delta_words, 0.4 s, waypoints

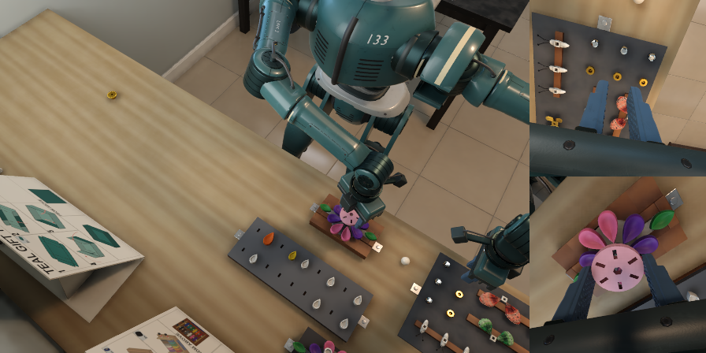R 223 870 392, -1 100 -1, 48 0 -88, 54. L 446 806 228, 0 100 0, 58 0 81, 23. Base. Camera 962, 1 87 50, 100 -1 0

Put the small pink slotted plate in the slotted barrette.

R down 8 close 6 L left 1 cw 1 B500500500
